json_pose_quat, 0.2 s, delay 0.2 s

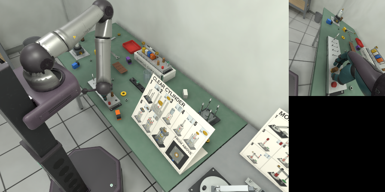R 331 9 54, 3 3 -100, 67 75 4, 24, tips 15 27 124, 24 67 125, 6 66 125, -10 40 66, -22 39 59. Base. Camera -189 -688 1009, 52 40 -75, 61 -79 0
{"arm": {"position": [0.331, 0.009, 0.054], "rotation": [0.010, 0.356, 0.934, 0.019], "gripper": 0.024, "thumb": [0.015, 0.027, 0.124], "index": [0.024, 0.067, 0.125], "middle": [0.006, 0.066, 0.125], "ring": [-0.010, 0.040, 0.066], "little": [-0.022, 0.039, 0.059]}, "base": [0.000, 0.000, 0.000]}

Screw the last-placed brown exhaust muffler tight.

{"arm": {"position": [0.331, 0.011, 0.055], "rotation": [0.010, 0.369, 0.929, 0.019], "gripper": 0.013, "thumb": [0.015, 0.033, 0.124], "index": [0.024, 0.060, 0.125], "middle": [0.006, 0.060, 0.125], "little": [-0.021, 0.039, 0.059]}}
